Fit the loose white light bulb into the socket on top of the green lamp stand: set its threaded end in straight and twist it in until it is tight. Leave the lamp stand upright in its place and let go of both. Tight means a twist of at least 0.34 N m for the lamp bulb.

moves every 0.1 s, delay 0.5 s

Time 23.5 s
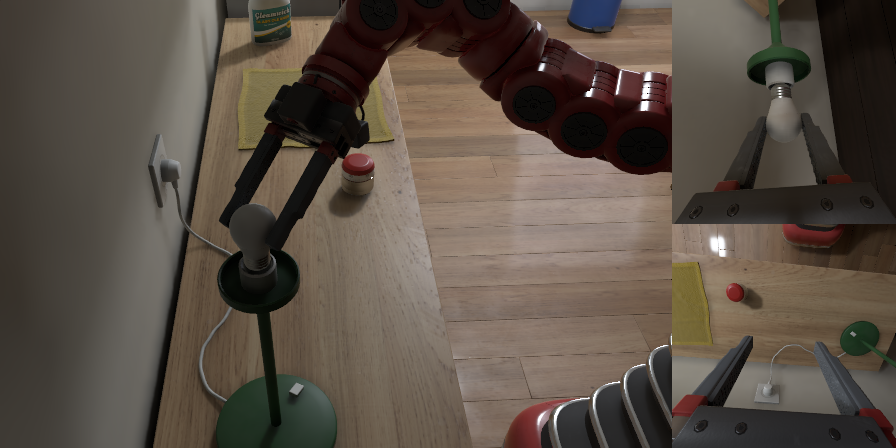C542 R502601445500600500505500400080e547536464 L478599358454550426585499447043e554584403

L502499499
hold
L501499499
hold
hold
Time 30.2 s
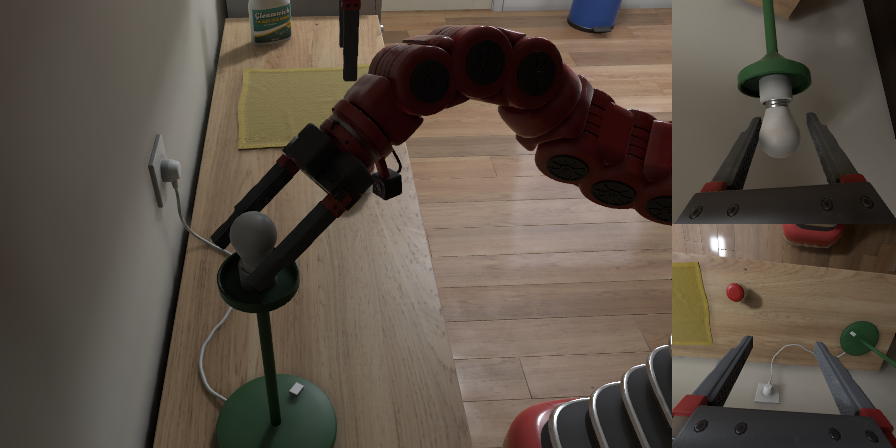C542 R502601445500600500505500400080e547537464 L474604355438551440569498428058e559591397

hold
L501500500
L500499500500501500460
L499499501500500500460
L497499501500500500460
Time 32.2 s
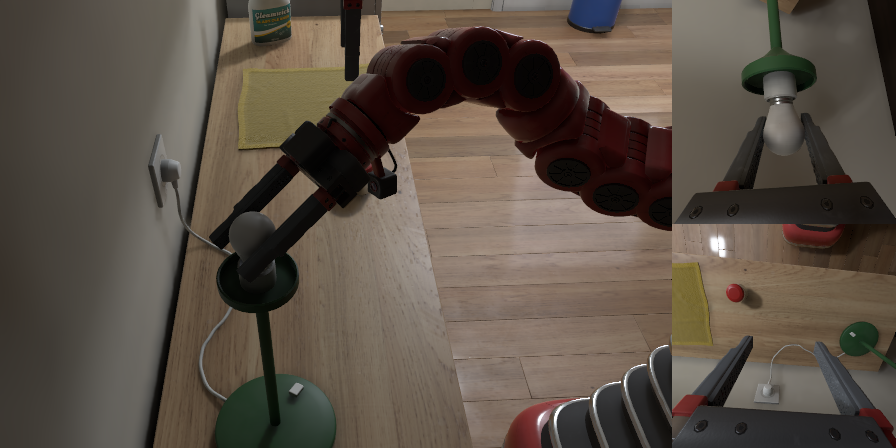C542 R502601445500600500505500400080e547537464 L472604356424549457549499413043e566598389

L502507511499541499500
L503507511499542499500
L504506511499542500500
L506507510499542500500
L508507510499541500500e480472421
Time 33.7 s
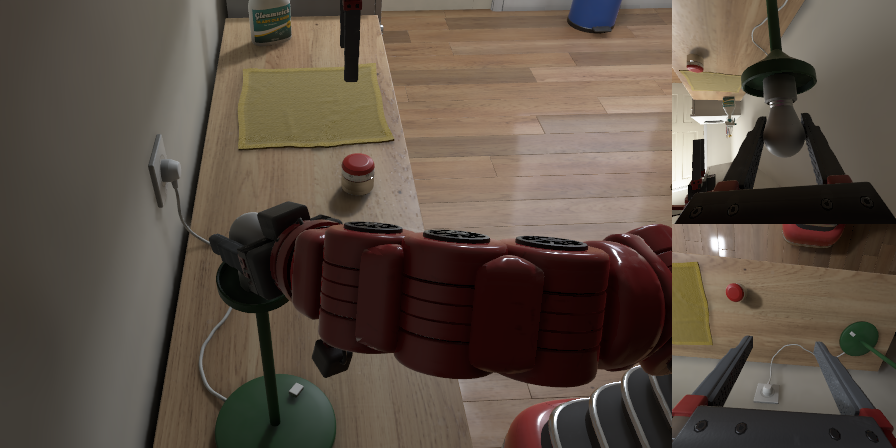C542 R502601445500600500505500400080e547536464 L475604366455550574414499448043e554578323

L501502501500498500500
L501500501499495500500
L499498501499487500500e514526516
L498494499499479500500e522532529
L497494498500471501500e527538548
Re498501500 L495493495501465502500e527533567
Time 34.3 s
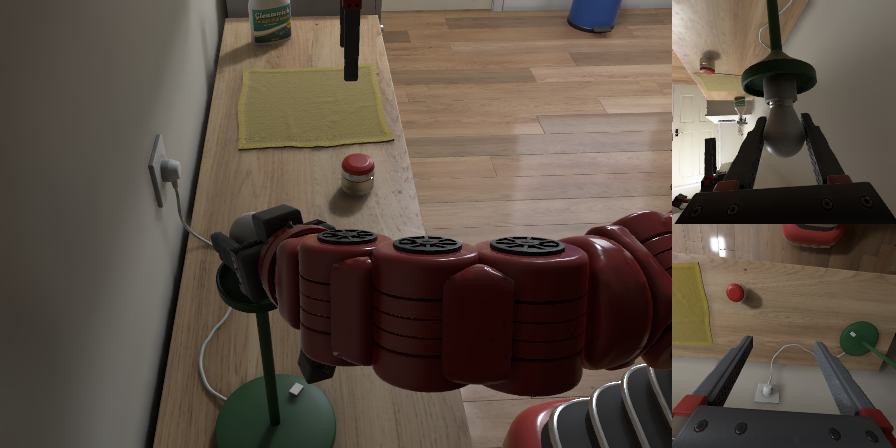C542 R502601445500600500505500400080e547536464 L475604366459550576412499453043e552574322

L493493493501460502500
L494497490501456501500e522519595
L496501489501453500500
R501500500e499497499 L499502488501451499500
Re499493500 L501501488500451499500
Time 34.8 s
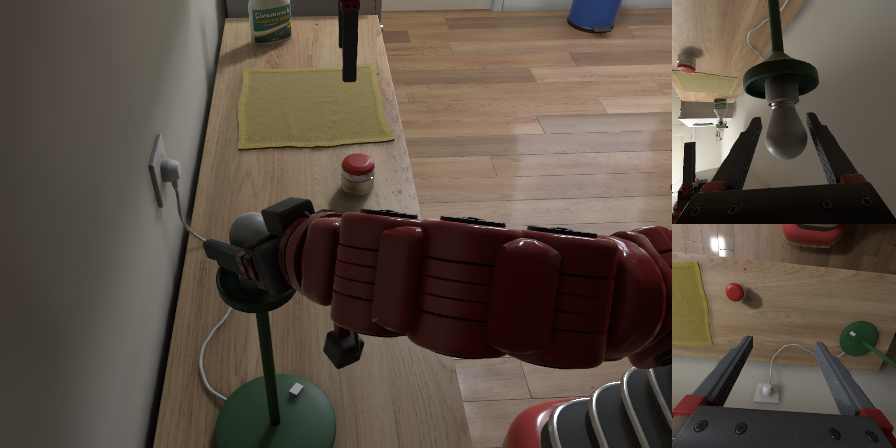C542 R502601445500600500505500400080e547536464 L474605366445552566422499437058e558585330

R502498501 L502499489499450500500e511506574
L503498490499450500500
Re497500498 L502495491498450501500
R501500499 L504496492498451501500e482498541
L505495492497451501500
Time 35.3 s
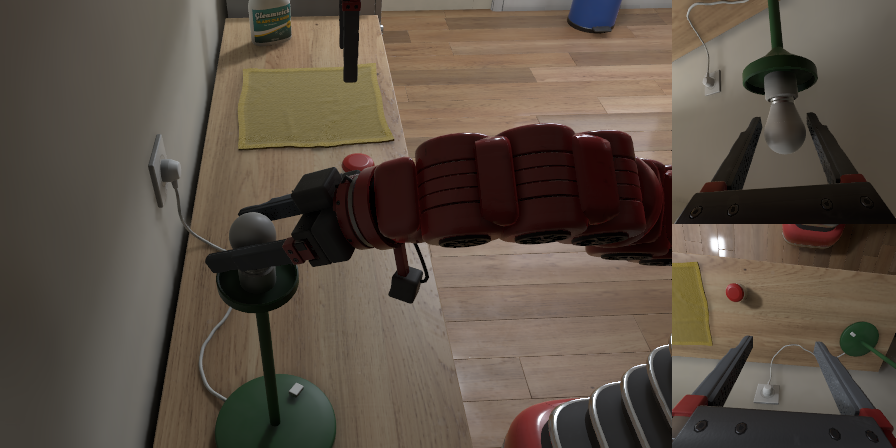C542 R502601445500600500506500400080e547536464 L472604361416551518480500402058e568594373

L506492491498453502500
L508495492498457501500
L508495492499462502500
L508495493500470501500
L507497494501481501500e476473507
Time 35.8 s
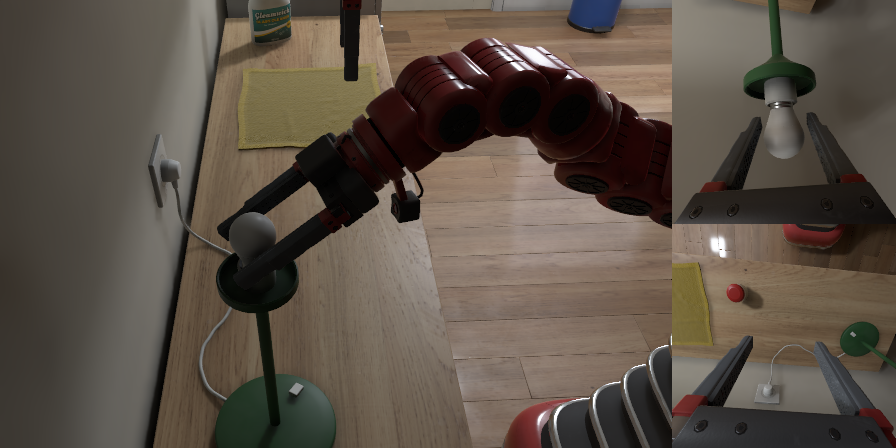C542 R502601445500600500505500400080e547535464 L473605357425552459547499412058e565594394

Re497503498 L505498497501491500500e488485505
hold
hold
L501499500
hold
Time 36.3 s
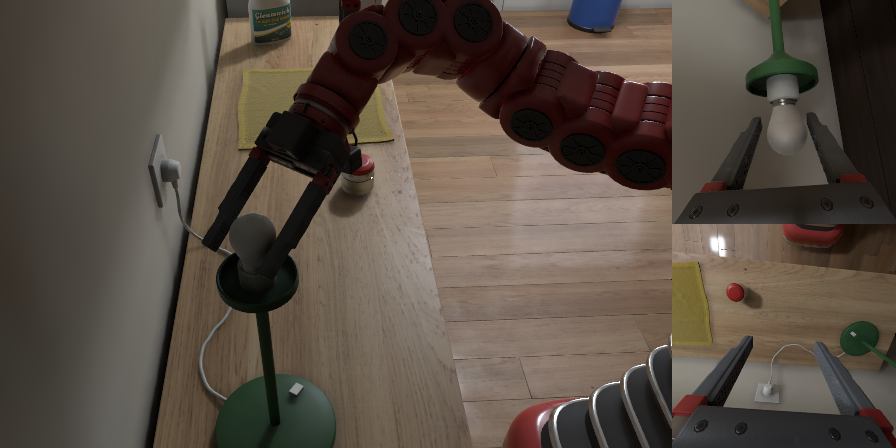C542 R502601445500600500505500400080e548535464 L475604355457549424587498450058e551582401

hold
hold
hold
hold
hold
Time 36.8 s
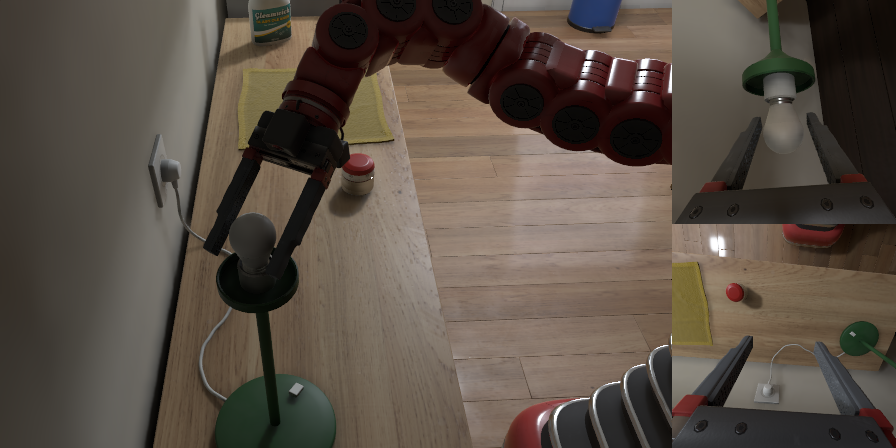C542 R502601445500600500505500400080e547536464 L476604354461550423589499454058e551581401

L501499500500500500460
L501499500500500500460
L501499499500500500460
L501498499
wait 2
L501499499500500500460
L501499500500500500490
L501499500500500500490
L501499499500500500490
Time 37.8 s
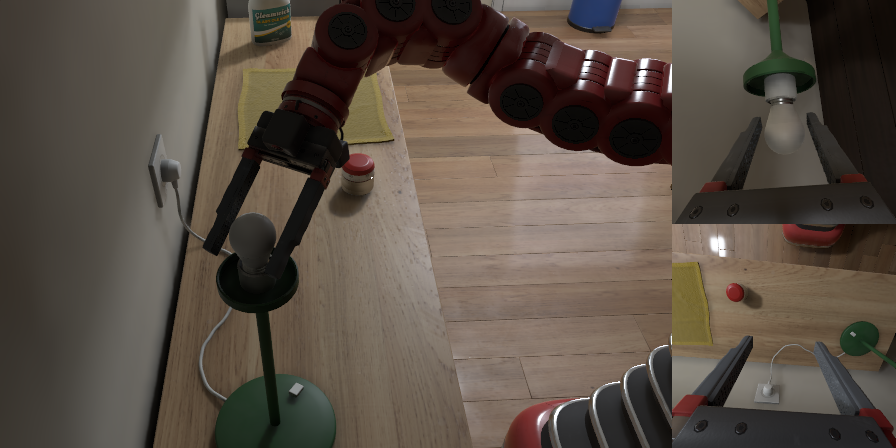C542 R502601445500600500505500400080e547536464 L475604355461550423589498454046e550581401

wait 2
L500500500500502500500
L499502500500507500500
L497504501500514500500
L496507503500525500500
L495509504501533500500
L494509505501539500500
L495509506500540499500e533530474
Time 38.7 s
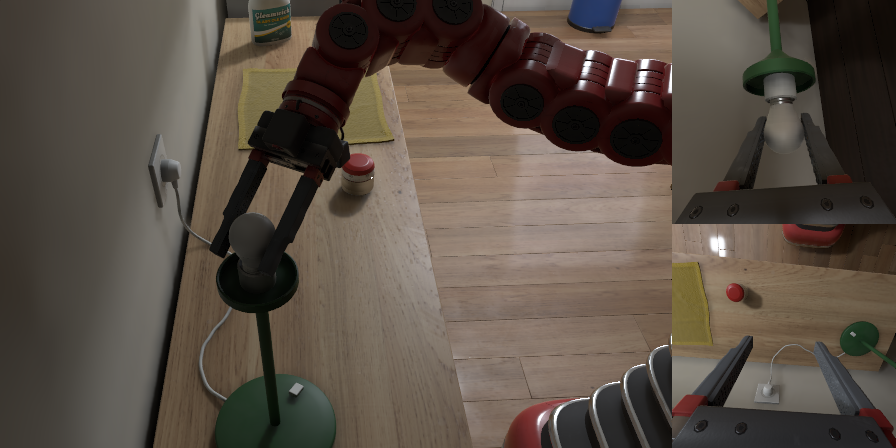C542 R502601445500600500505500400080e547536464 L475604355459550423588499452043e551582401

L496509507500540499500e528520473
L497509507500540499500
L497509508500540499500
L498509508499540499500
L499509508499541498500
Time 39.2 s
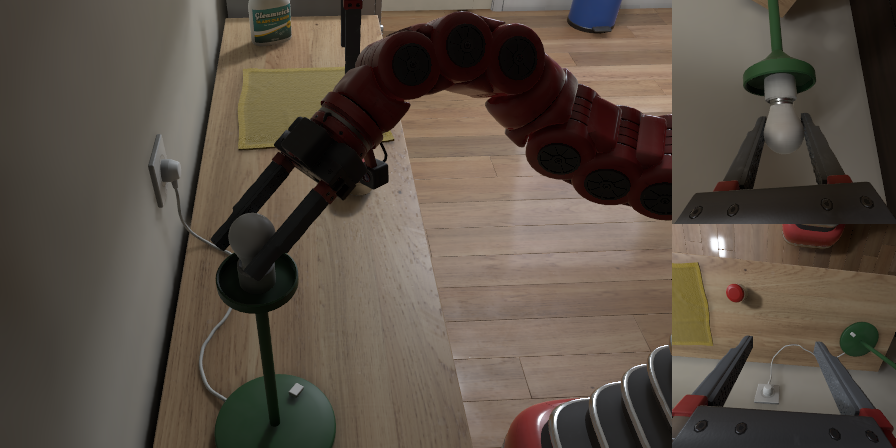C542 R502601445500600500505500400080e547536464 L473604356430549449559500419043e563596393

L500509509499541498500
L501509509499542499500
L502508509499541499500
L503508509499542499500
L504508509498541499500
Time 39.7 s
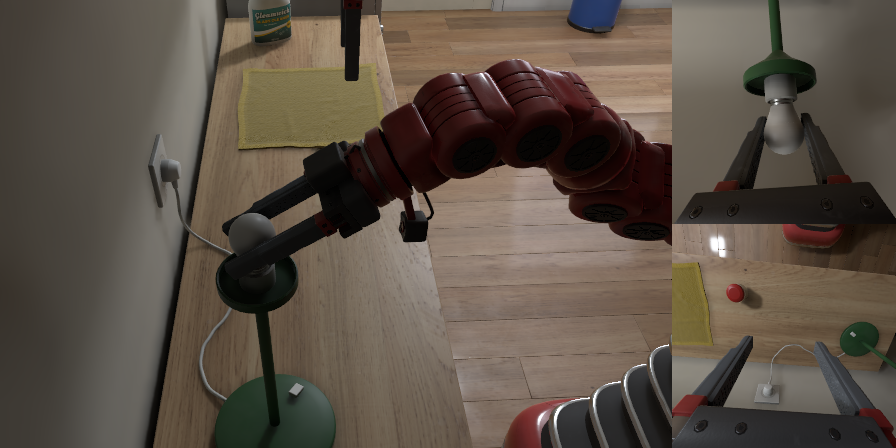C542 R502601445500600500505500400080e547536464 L472604359413549494507500400043e569599378

L506508509498541499500e481478419
L507509507499538500500e479474422
L507509504500533499500e479470434
L506509503500528499500e479466451
L506509503500524499500e477462464
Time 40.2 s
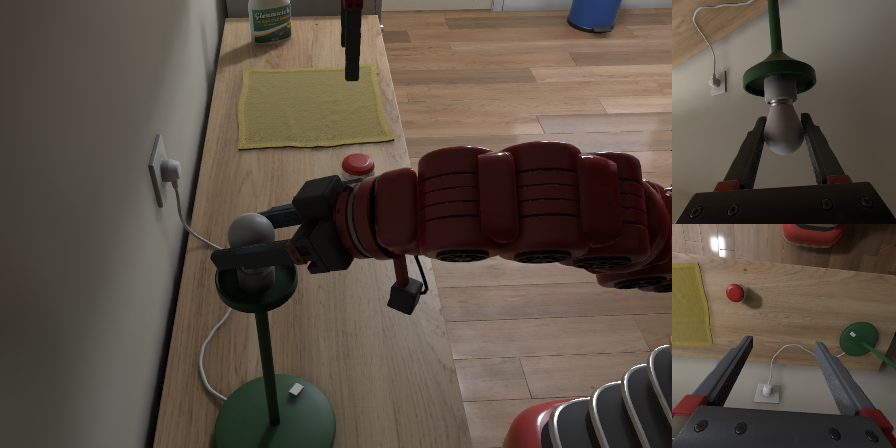C542 R502601445500600500505500400080e547536463 L473604363424549542451499413043e564594350

L504507503500518499500e480465478
L503506502500511499500
hold
hold
hold
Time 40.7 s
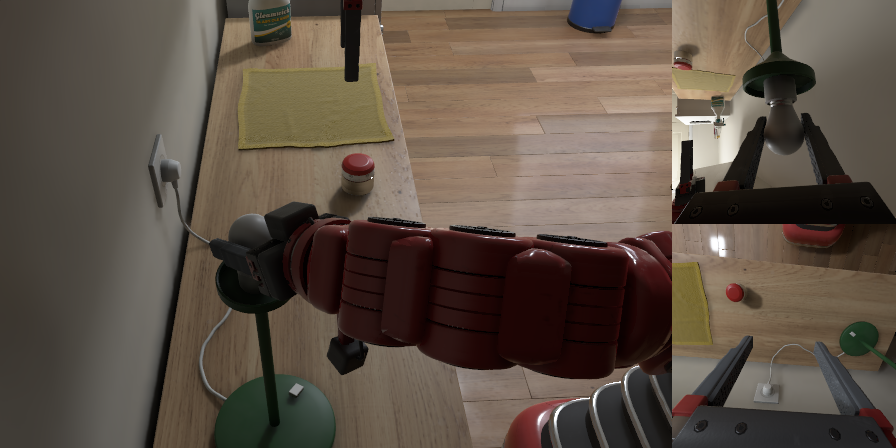C542 R502600445500600500505500400080e547537463 L475604365451550572417498445043e556580324

hold
L501503501499498500515
L500501501499495499500
L499498501499487500500e514526516
L498494499499479500500e521532529
L498494498500470501500e527537549
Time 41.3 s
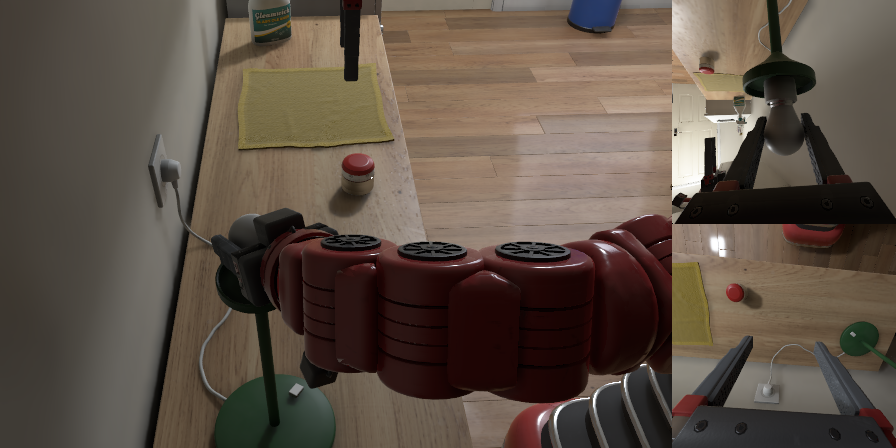C542 R502601445500600500505500400080e547537464 L475604365458549576412499453043e553574321

Re498497499 L495493496501465501500e527533568
L493493493501460502500e523524586
L493496490501456501500
L496500489501453500500
L498502488501452499500
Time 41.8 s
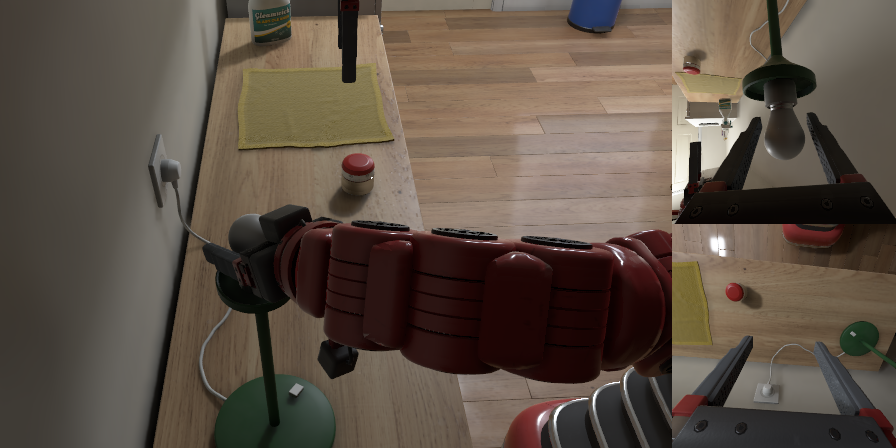C542 R502601445500600500505500400080e547537464 L474605365448551568420499440058e557582326

R501499500 L501502489500451499500
L501500489499450500500
R501499500 L502498491498450500500
L503496492498450501500
L504494493498451501500
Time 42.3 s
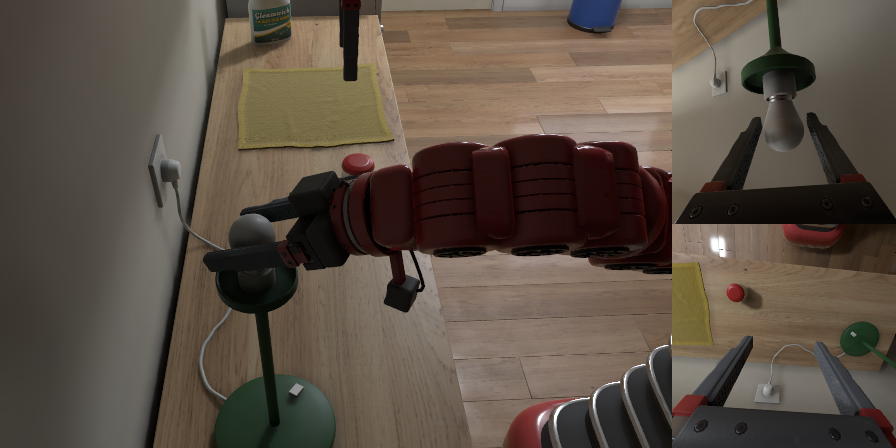C542 R502601445500600500505500400080e547536464 L472603362418550528467499406058e566592359

L505494493498451501500
L506494492498453502500
R502499499 L508495492498458501500
L508495493499463502500
L508495494500470501500e466463513
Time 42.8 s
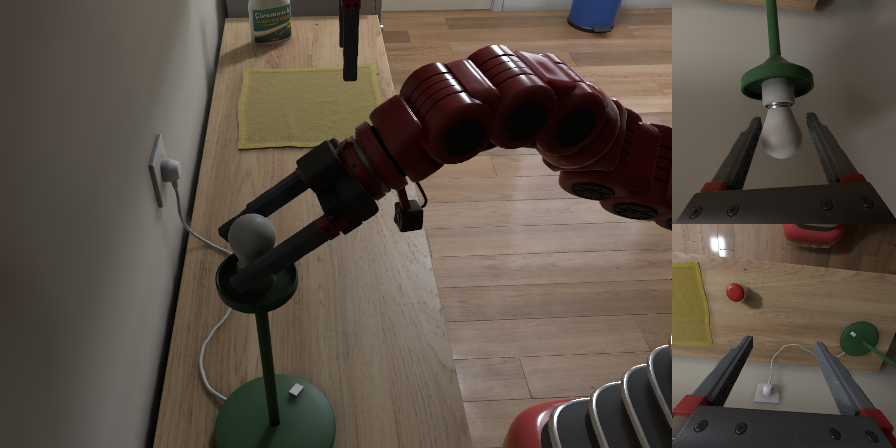C542 R502601445500600500505500400080e547536464 L473605357422552464541499409058e567595391

L507497495501480501500e475472509
L505498497501490500500
hold
R502499499
L501499499
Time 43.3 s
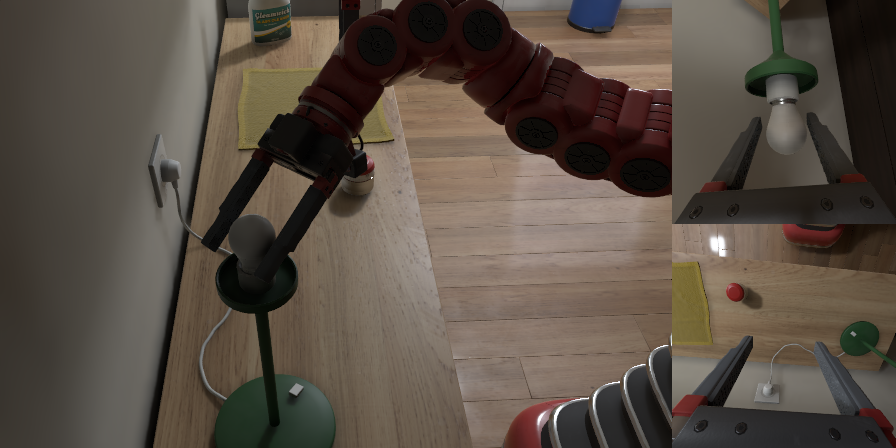C542 R502601445500600500505500400080e547536464 L474604355454549426585498447058e553585400

L501499499500500500460
L501499499500500500460
L501499499500500500460
hold
L502498499500500500460
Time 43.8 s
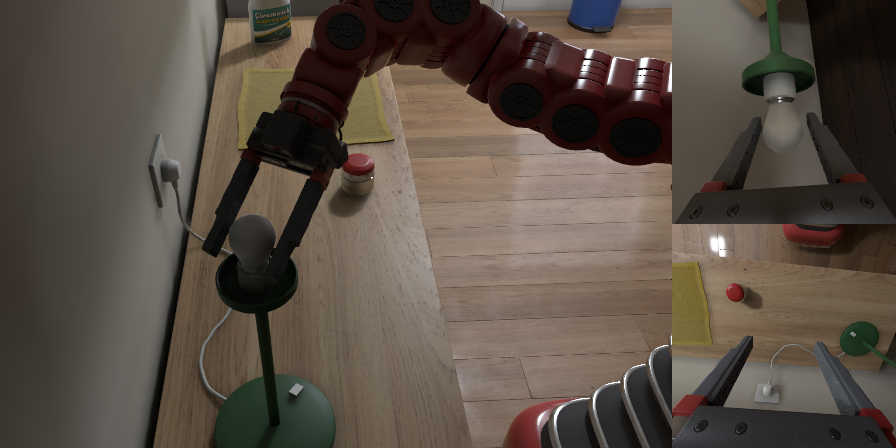C542 R502601445500600500505500400080e548536464 L475604354461550422589499455058e550581401

L502498499500500500490
L502498499500500500490
L502498499500500500490
hold
hold
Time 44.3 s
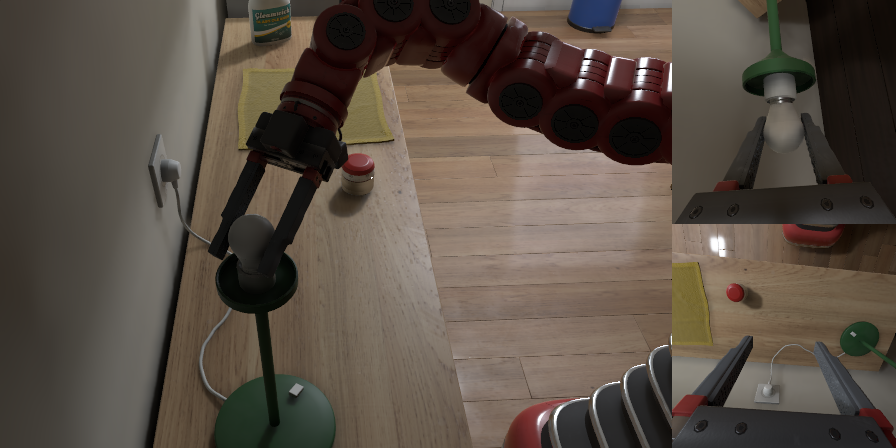C542 R502601445500600500505500400080e547536464 L475604354461550422589498455043e550581401

hold
L501500500500504500500
L499502500500510500500
L497504502500521500500
L495507503500530500500
L495507505500536500500
L495508506500539499500e533531475
L496508506500540499500e529522474
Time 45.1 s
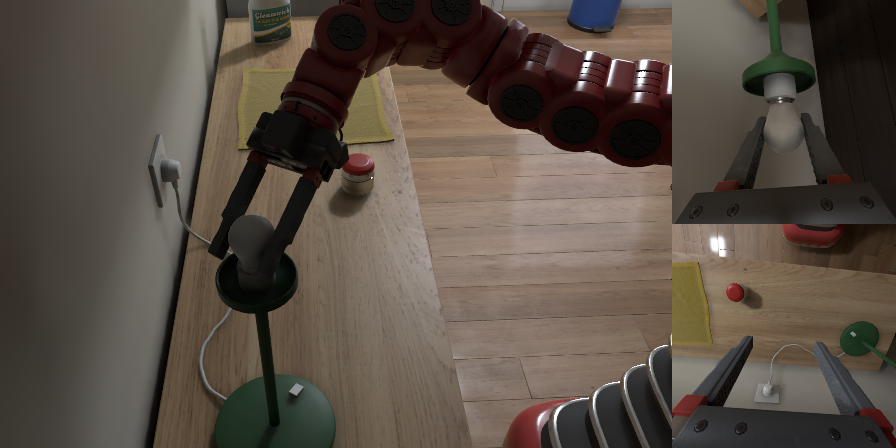C542 R502601445500600500505500400080e548536464 L475604354458550424587499451043e551583401

L497508507500541499500e524516470
L498508507500540498500
L499508508500540498500
L499507508499541499500
L500507508499541499500
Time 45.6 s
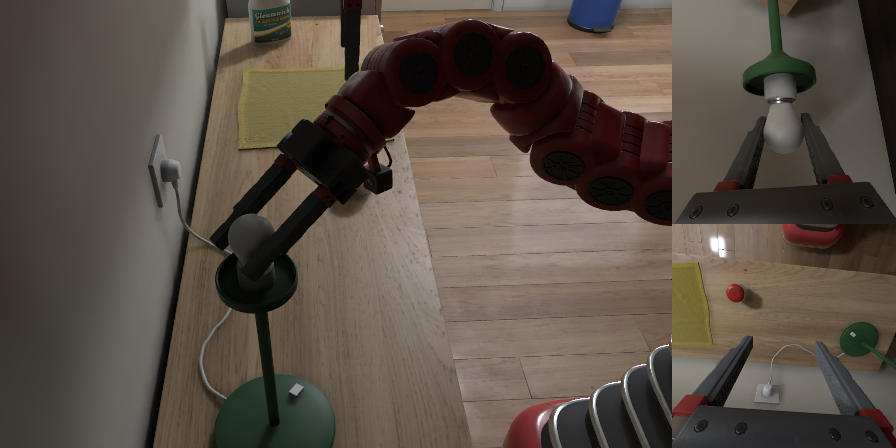C542 R502601445500600500505500400080e547536464 L473604356427549453554499416043e565596392

L501507509499541499500
R500499499 L502507509499541499500
L504507509499541499500
L505506509499542500500
L506506509498541500500
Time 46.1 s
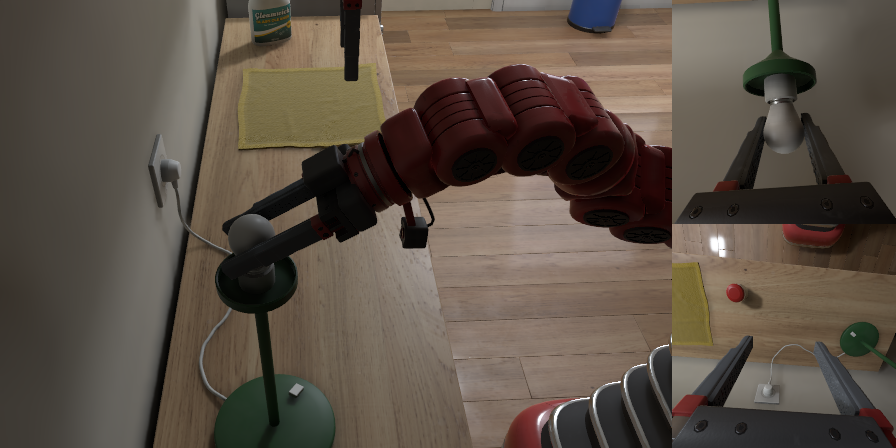C542 R502601445500600500505500400080e547536464 L472604360413549500500500400043e569598376

L507507508499540500500e480474418
L508507506499536500500e480471428
L508507504500530499500e478469442
L507507504500525499500e478465458
L507507503500522499500e476461470
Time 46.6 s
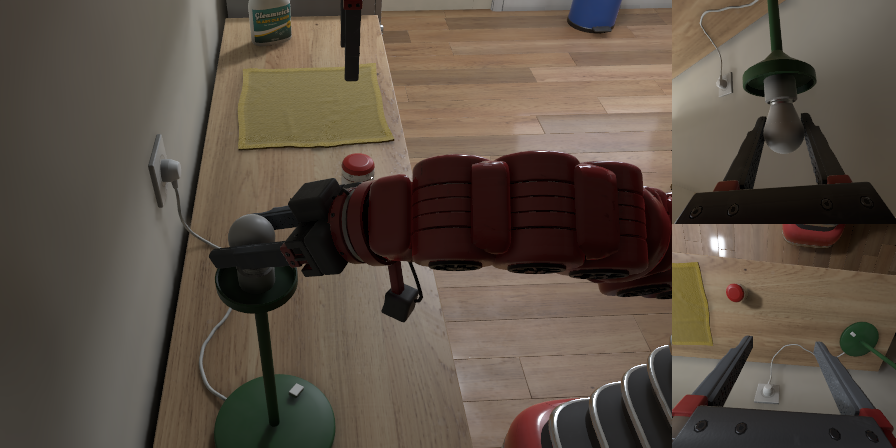C542 R502601445500600500505500400080e547536464 L473604363427550547446499416043e564593347

L505506502500515499500
L504505501
hold
hold
hold
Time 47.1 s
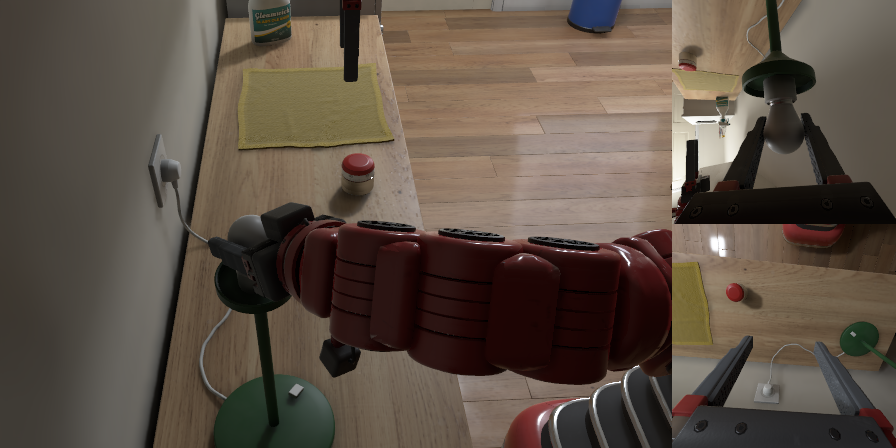C542 R502601445500600500505500400080e547536464 L474604365453549573415498447043e555578323

L502503500499499499515
L502501500499495499500
L501501500499487499500e514526515
L498497500500479500500
L497495499501471501500e527539548
L495494497501465501500e527533569
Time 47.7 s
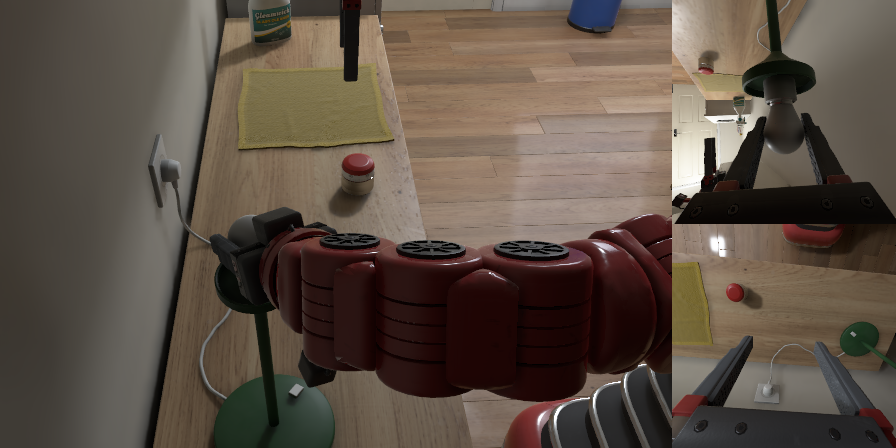C542 R502601445500600500505500400080e547536464 L475604365458549576412498453043e553574321

L494494493501460501500e525523586
L494495490501456500500
Re499496499 L496499488501453500500
R501499500 L498502489501452499500
L500502490500451499500
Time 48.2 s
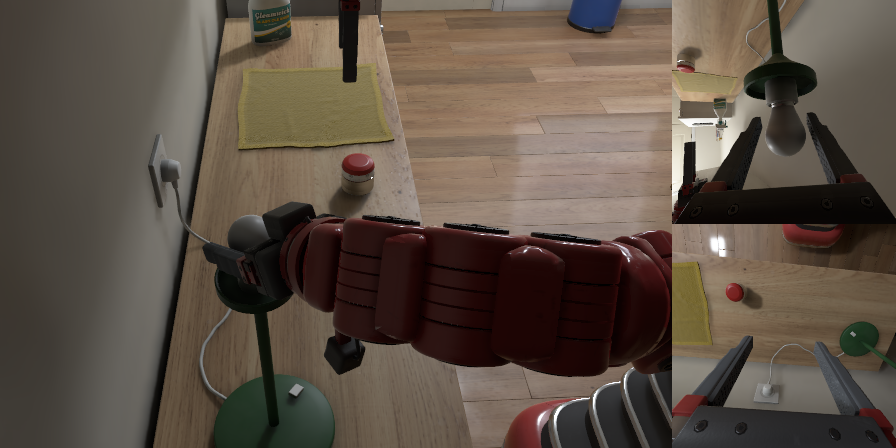C542 R502601445500600500505500400080e547537464 L474605365442551563426498433058e561588335

L501501490499451500500
L502500492498450500500e501508564
R501499499 L503498492498451501500
L504496493498450501500
Re499495499 L504494493498451501500
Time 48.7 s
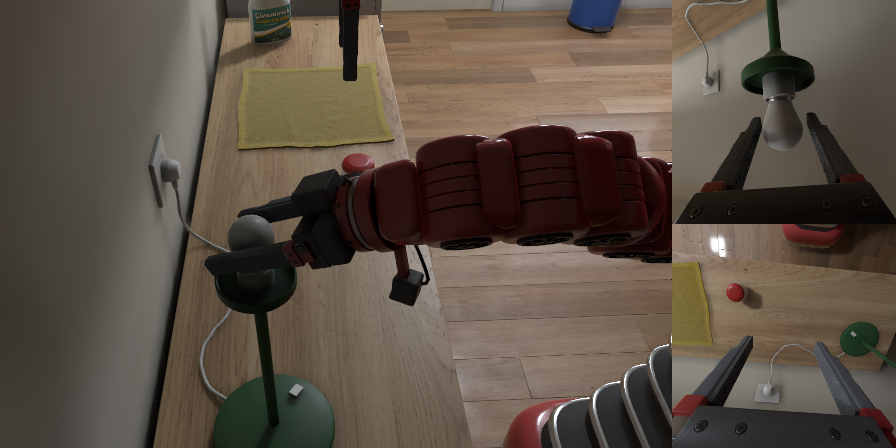C542 R502601445500600500505500400080e547536464 L472604360415550518480500402058e569593372

L506494492498452501500
L507493492498457502500
R502499500 L508494493499462502500
L508496494500470501500e465465513
L507497495501481500500
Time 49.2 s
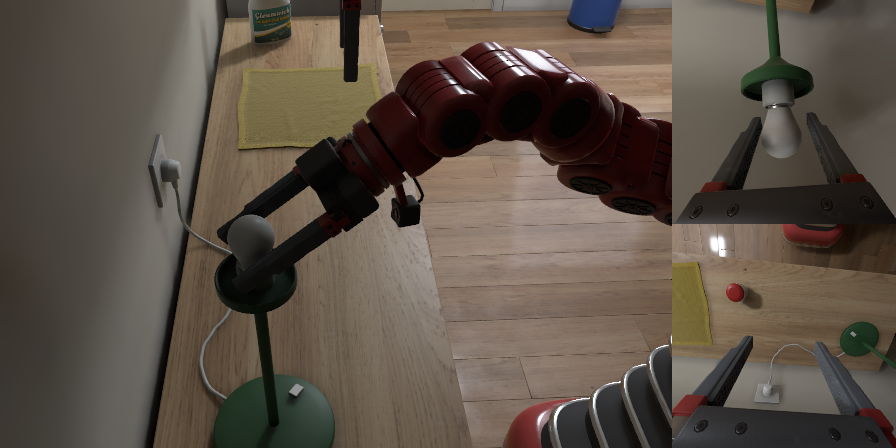C542 R502601445500600500505500400080e547537464 L473606357425552459547499412058e566594394

hold
hold
L502499499
R501499498
hold
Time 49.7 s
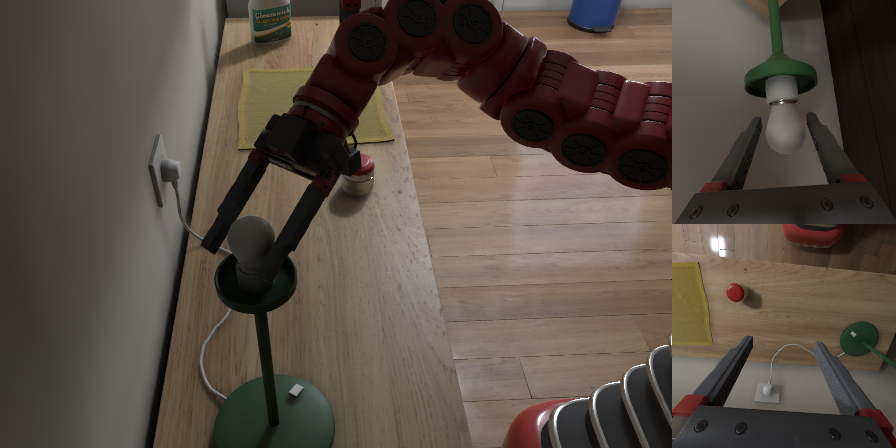C542 R502601445500600500505500400080e548536464 L474604355457549424586498450058e551582401

R501499499
L501499499500500500460
L500499499500500500460
L500499500500500500460
L500499500500500500490
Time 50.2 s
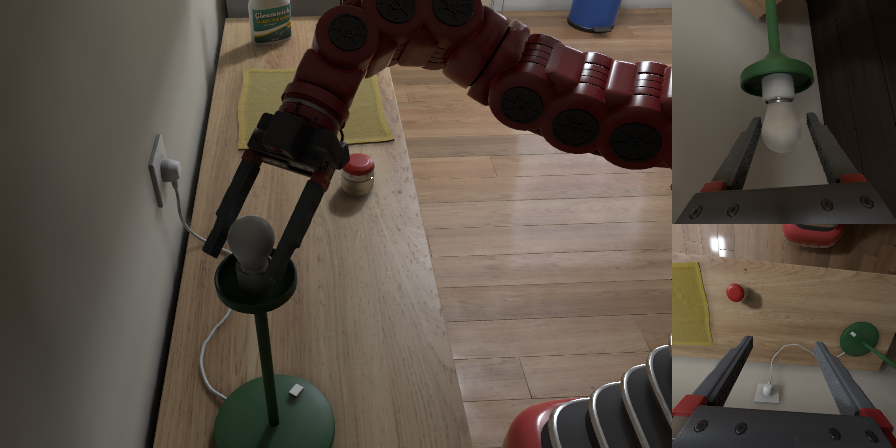C542 R502601445500600500505500400080e547536464 L475604354461550423589499454058e550581401

L500498500500500501490
L501498500500500501490
L500499500
L499501500500505501500
L498503501500511501500
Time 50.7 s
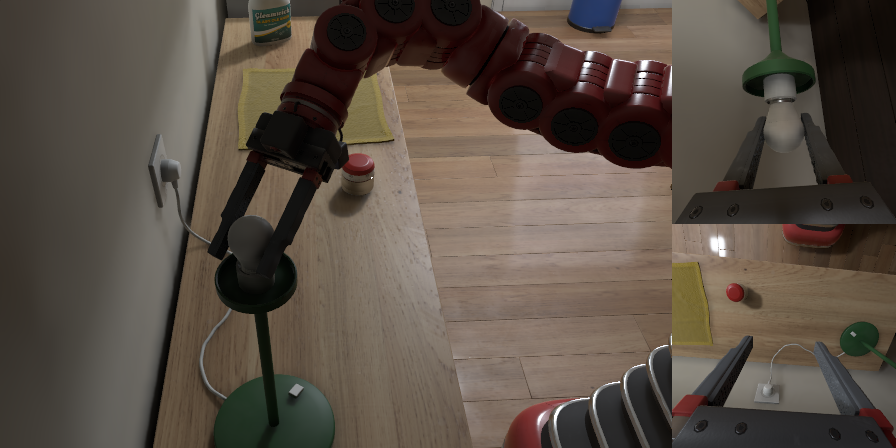C542 R502601445500600500505500400080e547536464 L475604354461550423589498454043e550581401

L496505503501521500500
L496507504501530500500
L496508505500536500500
L496508505500539499500
L497508505500540499500
L497508506500540499500
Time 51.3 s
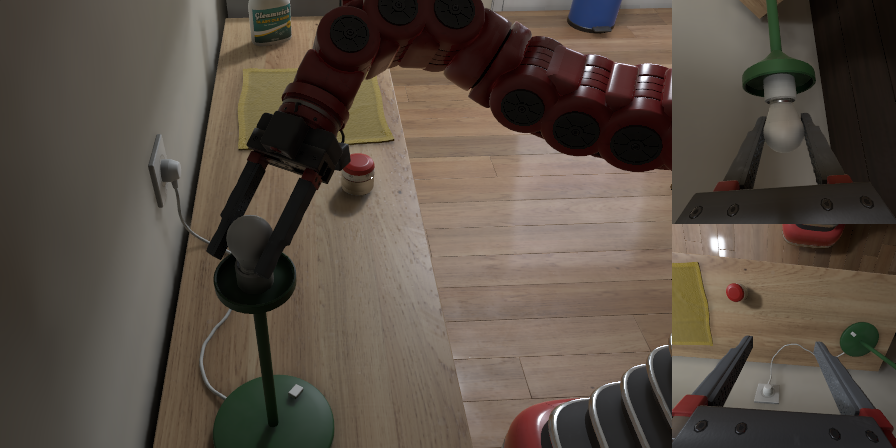C542 R502601445500600500505500400080e547536464 L474604355455550426585499448043e553586399

L498508507499541499500e518510466
R500499499 L499508507499540499500
L500508507499541499500
L501507508499540499500
L502507508499541499500
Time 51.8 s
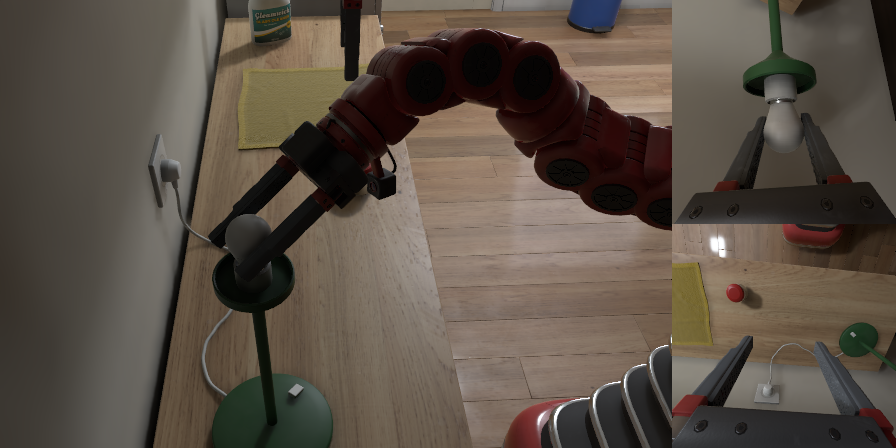C542 R502601445500600500505500400080e547536464 L472604357427550454553500415043e564596392

L503507508499541499500
L504507508499542499500
L505506508498542499500
L507507508498541500500
L508507507498539500500e481474421
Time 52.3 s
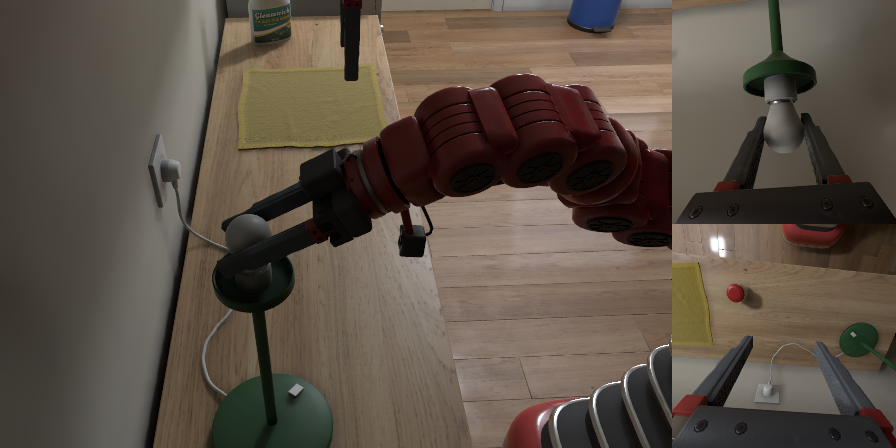C542 R502601445500600500505500400080e547536464 L471604361413549506493500400043e568598371

R500500500 L509507506500535500500e480472430
L508507505500529499500e478469445
L507507504500525499500e476464459
L507507503500521499500e478461472
L506506501500515499500e481470484
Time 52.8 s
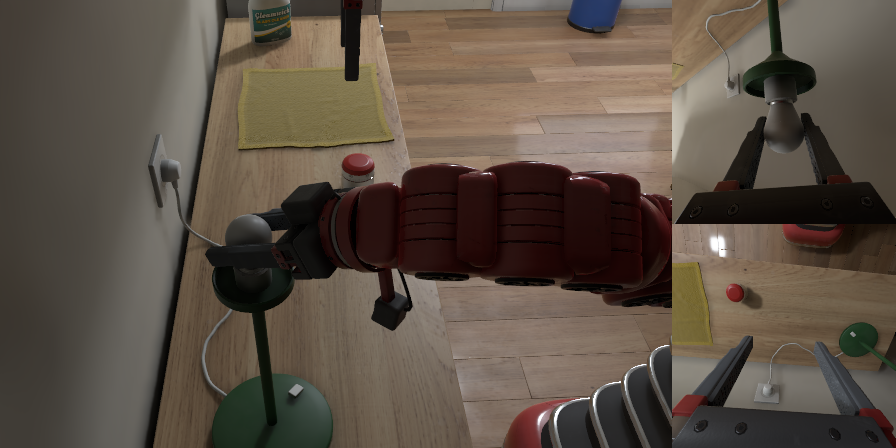C542 R502600445500600500505500400080e547536464 L472604364430550551440499420043e562590339

Le490483493
L504505500
hold
hold
L503503500500498499515
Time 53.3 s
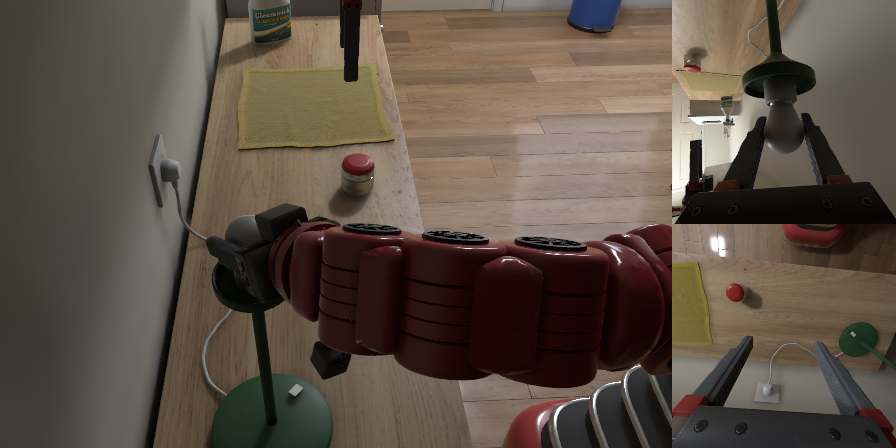C542 R502601445500600500505500400080e547536464 L474604365454550573415498447043e554577323

R501499500 L502501500500495499500
L501499500500487500500e516528514
L499496499499479500500e523534529
L497495498500470501500e528537548
L494493496501465501500e528531568
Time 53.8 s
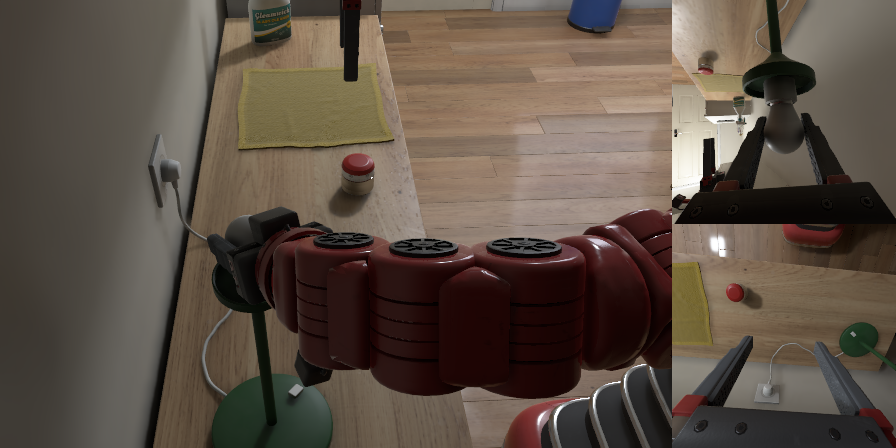C542 R502601445500600500505500400080e547536464 L474604366458550576412498453043e552574321

L493493494501460501500
L493495490501456501500e520516598
L496500489501453500500
R501499500 L498503488501451499500
L501503489500451499500
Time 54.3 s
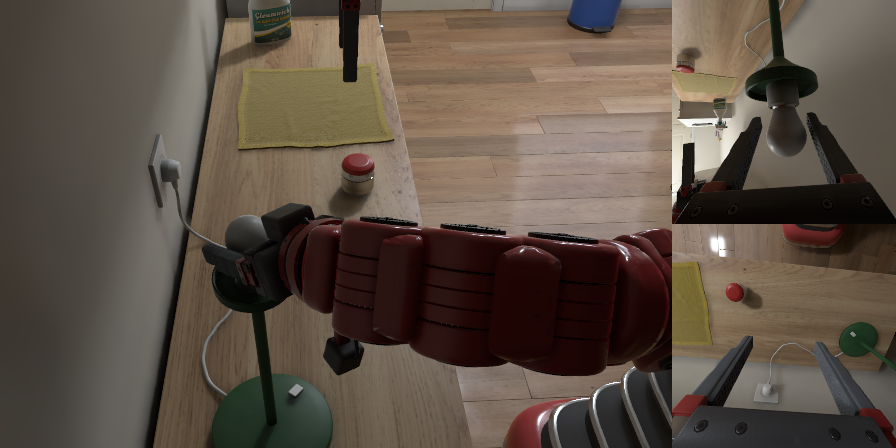C542 R502601445500600500505500400080e547537464 L474605365441551563426498433058e561587336

L501500489499450500500
R501499500 L502499491498451500500
L503497493498451501500
L504495493497451501500
L505495493498450501500
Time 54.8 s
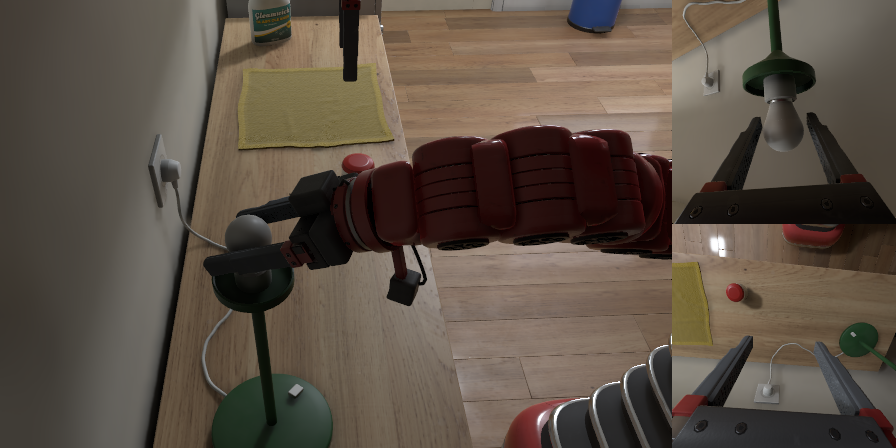C542 R502601445500600500505500400080e547537464 L471604361417550523473500404058e567592367

L506495492498452501500
L507493491498457502500
L508494492499463502500e459466515
R502499499 L508496493500470501500e465464512
L508497495501480500500
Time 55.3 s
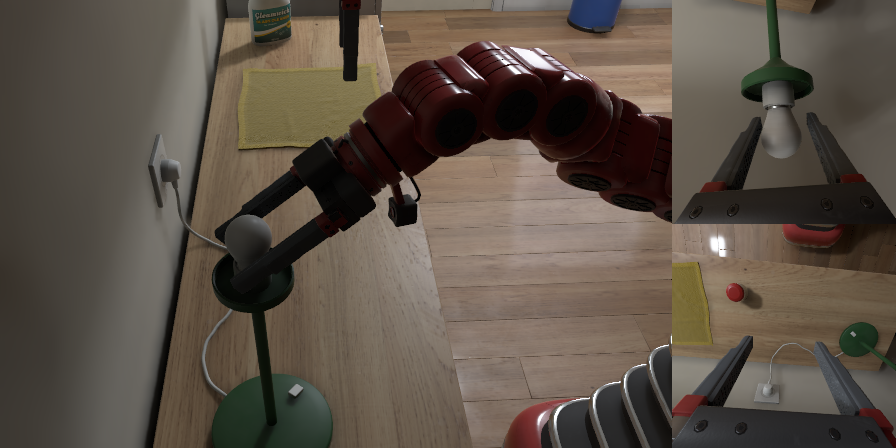C542 R502601445500600500505500400080e547537464 L472606357425552459547499412058e565594394

L505498497501490500500
hold
L501499499
L501499499
L501499499500501500460
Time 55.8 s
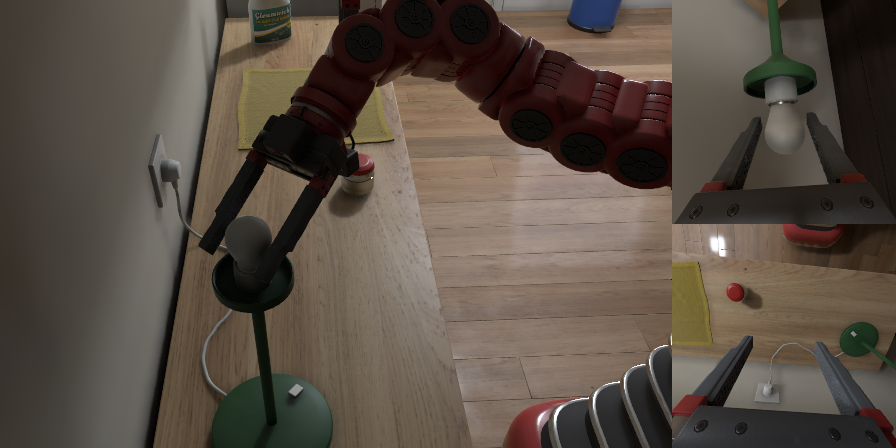C542 R502601445500600500505500400080e547537464 L474604355457549424587499450058e551582400

L500499500500500500460
L499498501500500500460
L499498501500500500460
L501498500500500500490
L501500500501500501490
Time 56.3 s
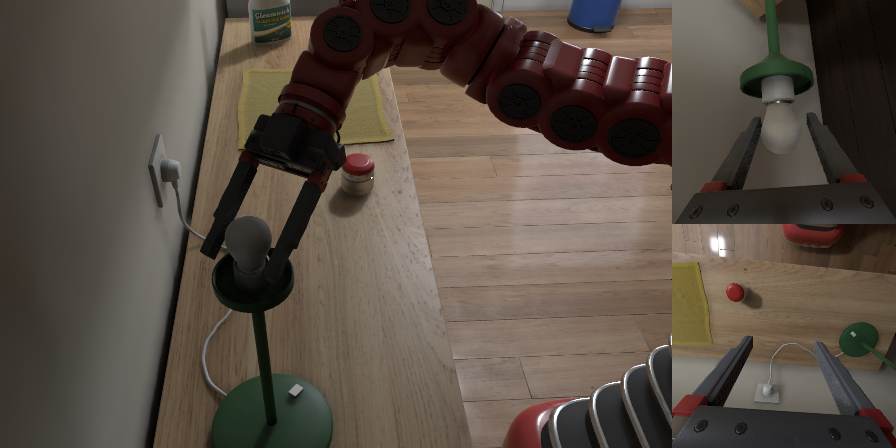C542 R502601445500600500505500400080e547537464 L475604354461550422589499455058e550581401

L501503500501500501490
L501506500500503500500
L500509500500507500500
L498510501501513500500
L497510502501519500500
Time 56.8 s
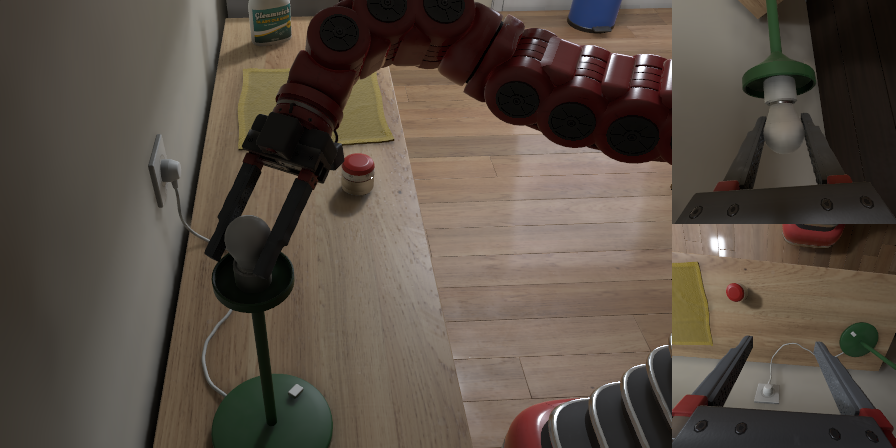C542 R502601445500600500505500400080e547537464 L474604354462550422589498455043e549580401

L496509502501523500500
L496508503500525499500
L496507503500525499500
L497507503499525499500
L497507504499526499500
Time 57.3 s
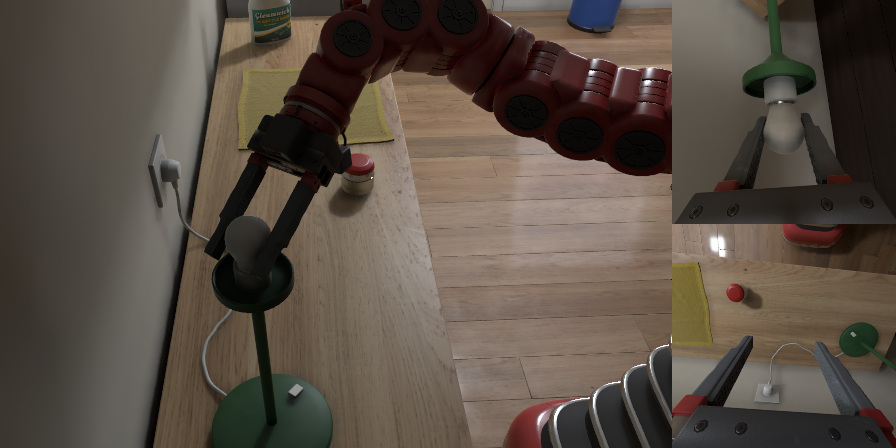C542 R502601445500600500505500400080e547537464 L474605355452550427583499445043e553586399

L497507504499526499500
L498507504499526498500
L498508504500526498500
L498508505499526498500
L499508505499525499500
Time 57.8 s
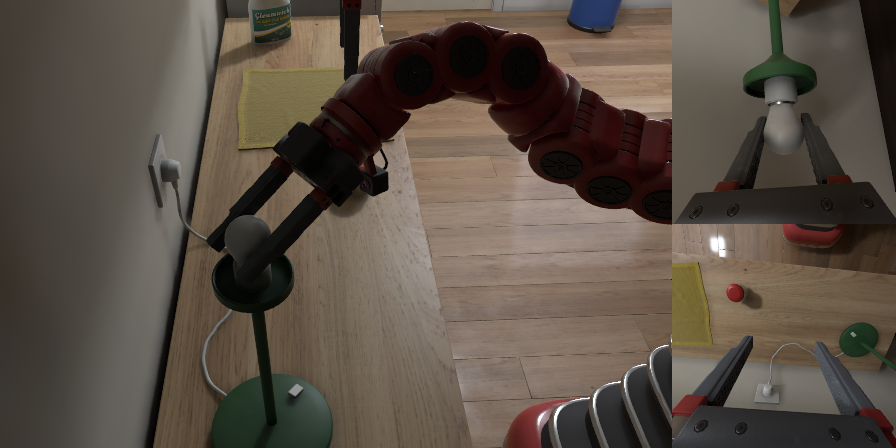C542 R502601445500600500505500400080e547537464 L472605356429549450558500418043e563596393

L499508505499525499500
L499508505499526499500
L500509505499526499500
L500508505499526499500
L501508504499519499500
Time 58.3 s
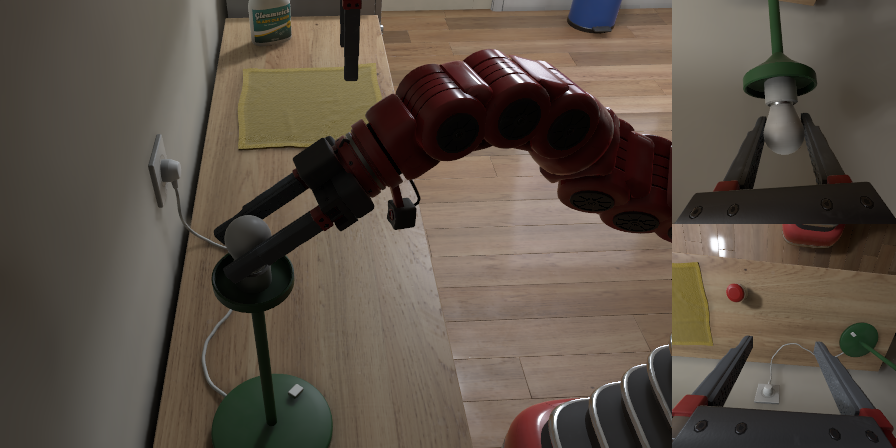C542 R502601445500600500505500400080e547537464 L471605358416549476528500404043e568598386

hold
L500509501499504499500
hold
hold
hold
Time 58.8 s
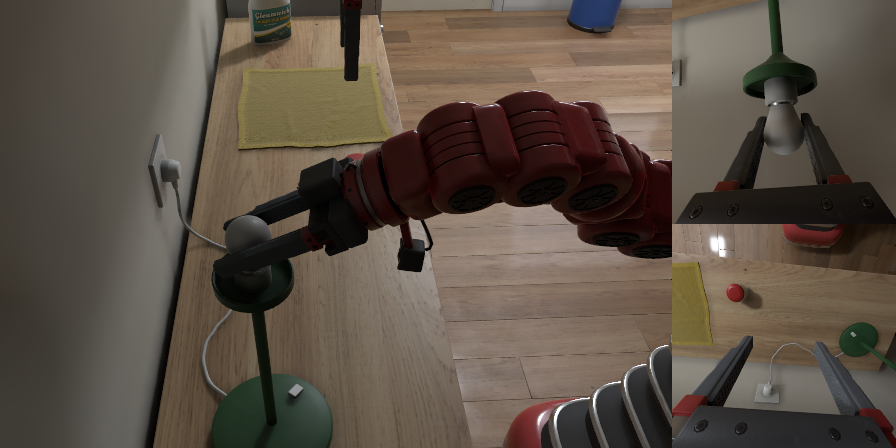C542 R502601445500600500505500400080e547537463 L471605361413549510489500401043e568599371

L500509500499503498500
L501509501499505499500
L501509501499509499500
L501509502499512499500
L501509502499515499500
